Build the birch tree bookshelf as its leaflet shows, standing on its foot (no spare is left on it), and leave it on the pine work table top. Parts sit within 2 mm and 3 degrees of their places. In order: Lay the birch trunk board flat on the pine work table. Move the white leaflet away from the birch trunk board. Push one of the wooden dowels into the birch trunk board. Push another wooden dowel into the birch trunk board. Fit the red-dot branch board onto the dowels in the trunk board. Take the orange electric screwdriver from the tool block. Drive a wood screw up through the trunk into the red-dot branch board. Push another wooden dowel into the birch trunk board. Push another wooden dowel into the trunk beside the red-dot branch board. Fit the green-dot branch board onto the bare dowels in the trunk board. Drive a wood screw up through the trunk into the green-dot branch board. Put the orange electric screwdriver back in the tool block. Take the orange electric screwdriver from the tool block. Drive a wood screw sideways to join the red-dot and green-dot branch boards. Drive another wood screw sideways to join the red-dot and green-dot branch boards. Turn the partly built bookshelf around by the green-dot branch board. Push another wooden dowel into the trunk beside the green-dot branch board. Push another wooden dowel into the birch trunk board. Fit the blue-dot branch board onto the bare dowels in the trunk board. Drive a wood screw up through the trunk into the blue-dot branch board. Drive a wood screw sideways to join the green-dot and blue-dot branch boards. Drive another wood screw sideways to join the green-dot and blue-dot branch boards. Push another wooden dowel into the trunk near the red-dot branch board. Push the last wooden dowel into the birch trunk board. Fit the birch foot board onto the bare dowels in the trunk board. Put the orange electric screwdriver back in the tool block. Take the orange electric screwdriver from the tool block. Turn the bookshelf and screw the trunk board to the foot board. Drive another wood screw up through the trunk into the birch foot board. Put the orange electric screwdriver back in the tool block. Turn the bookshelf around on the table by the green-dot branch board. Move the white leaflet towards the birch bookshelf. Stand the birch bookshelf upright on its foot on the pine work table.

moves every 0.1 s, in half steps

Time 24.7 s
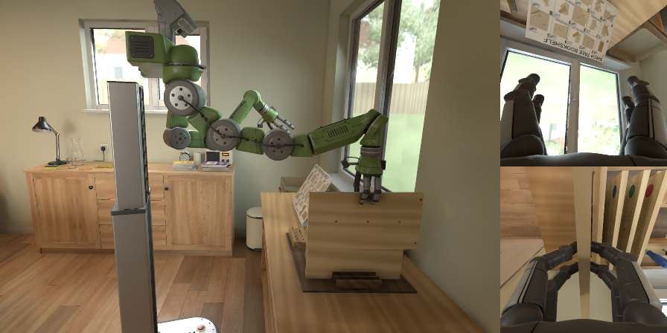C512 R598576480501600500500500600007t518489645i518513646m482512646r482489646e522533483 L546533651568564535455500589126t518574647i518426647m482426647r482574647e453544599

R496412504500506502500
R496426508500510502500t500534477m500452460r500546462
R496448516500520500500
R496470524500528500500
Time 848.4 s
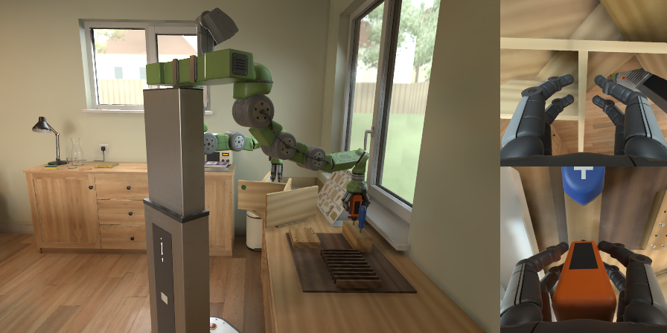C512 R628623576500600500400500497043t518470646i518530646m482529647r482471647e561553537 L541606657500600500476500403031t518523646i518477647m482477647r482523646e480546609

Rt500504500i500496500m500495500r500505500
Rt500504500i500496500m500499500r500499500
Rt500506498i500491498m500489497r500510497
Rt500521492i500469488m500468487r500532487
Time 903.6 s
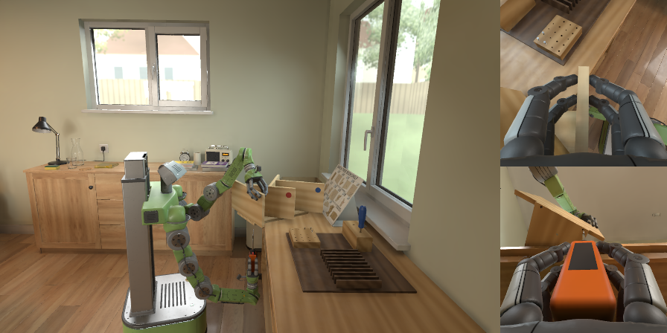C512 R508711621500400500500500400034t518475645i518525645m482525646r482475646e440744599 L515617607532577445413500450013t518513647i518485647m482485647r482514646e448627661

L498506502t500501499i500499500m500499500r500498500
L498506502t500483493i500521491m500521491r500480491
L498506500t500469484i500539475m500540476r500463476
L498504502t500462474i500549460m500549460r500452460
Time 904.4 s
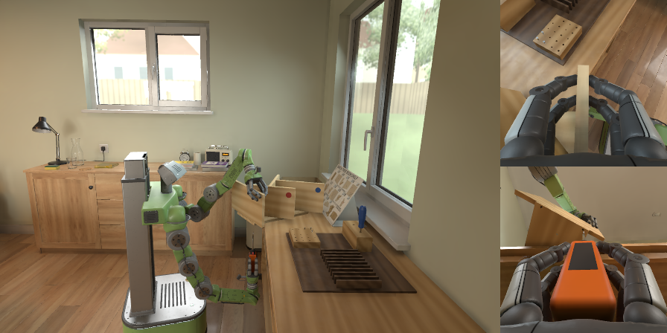C512 R508711621500400500500500400034t518475645i518525645m482525646r482475646e440744599 L515618607533576444413501450008t519510645i518487646m482487646r482511645e448629661

hold
hold
hold
R500498500
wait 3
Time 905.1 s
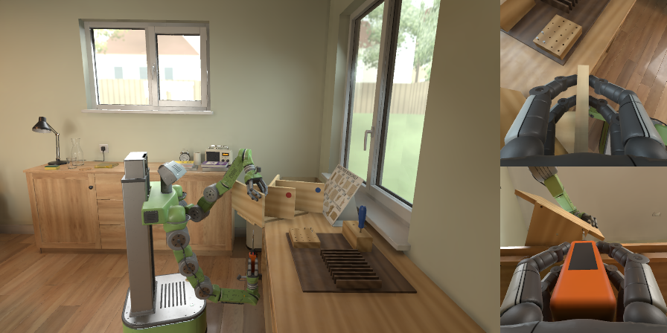C512 R508712621500400500500500400034t518475645i518525645m482525646r482475646e440744599 L515618607533576444413501450008t519510645i518487646m482487646r482511645e448629661

R500490502
R500486502
R498482502
R500478502
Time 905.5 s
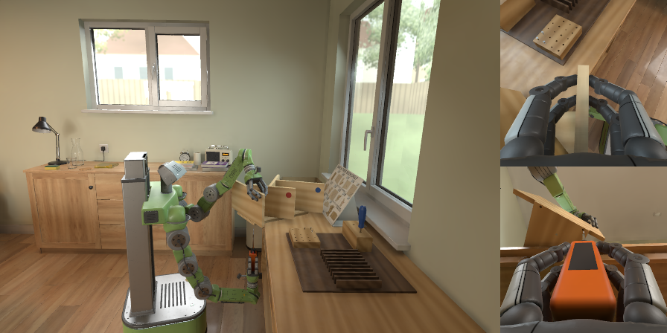C512 R508709621500400500500500400034t518475645i518525645m482525646r482475646e440744599 L515618607533576444413501450008t519510645i518487646m482487646r482511645e448629661

R500476502
R498480502
R498484502
R500484500
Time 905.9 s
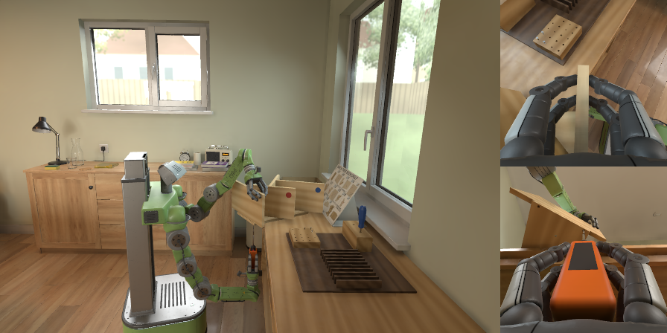C512 R508706621500400500500500400034t518475645i518525645m482525646r482475646e438745599 L515618607533576444413501450008t519510645i518487646m482487646r482511645e448629661

R498484500
R498486500
R498488502
R500488500 Lr500455465
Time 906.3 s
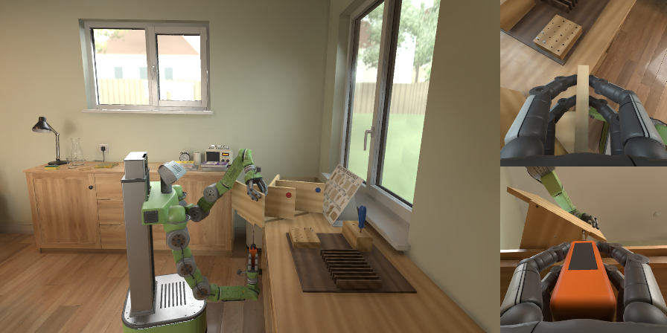C512 R508704621500400500500500400034t518475645i518525645m482525646r482475646e438745599 L515618607533576444413501450008t519510645i518487646m482487646r482511645e448629661

R498488500
R498486502
R498484502
R498480502
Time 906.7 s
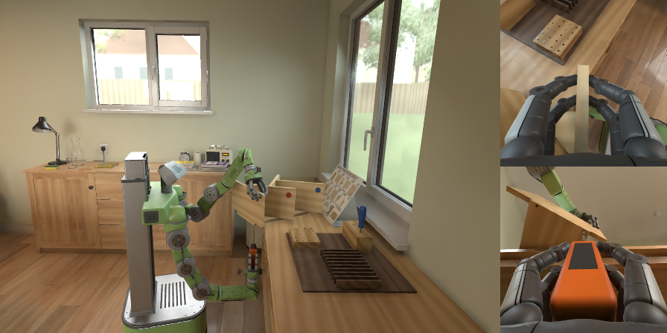C512 R508703621501400500500500400034t518475645i518525645m482525646r482475646e437745598 L515618607532576444413501450008t519511645i518487646m482487646r482511645e448629661

R498480500
R498492500
hold
hold
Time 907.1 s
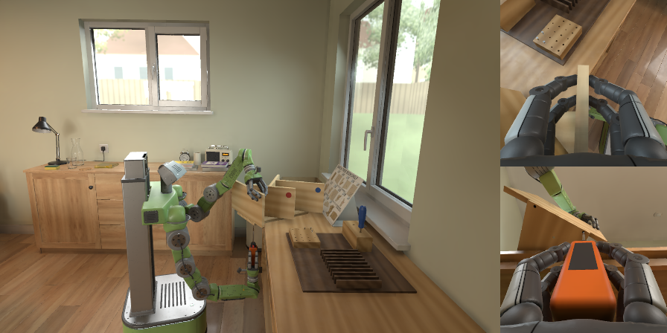C512 R508701621500400500500500400034t518475645i518525645m482525646r482475646e437745598 L515618607533576444413501450008t519510645i518487646m482487646r482511645e448629661

hold
R500494502 L498506502
R498490502 L498510502
R498488502 L498514502
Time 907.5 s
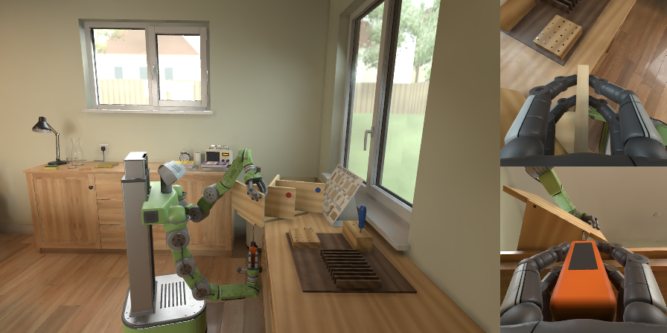C512 R508700621500400500500500400034t518475645i518525645m482525646r482475646e437745598 L515618607533576444413501450008t519510645i518487646m482487646r482510645e448629661

R498488502 L500518504500500502500
R500488502 L500522504
R500488502 L502524502i500548462r500455463
L502526502
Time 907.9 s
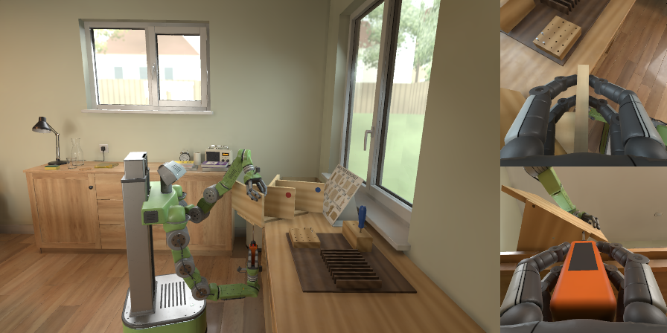C512 R508699621500400501500499400034t518475645i518525645m482525646r482475646e436745598 L515619607533576444413501450008t519510645i518487646m482487645r482510645e448631661

R498488500 L504526502
hold
hold
hold
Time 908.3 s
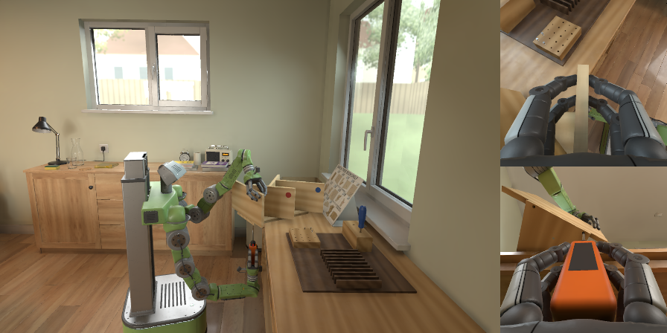C512 R508699621500400501500499400034t518475645i518525645m482525646r482475646e436745598 L515619607533575443413501451008t519510645i518487646m482487645r482510645e448631661

hold
R500488500
R500482500
R500476502
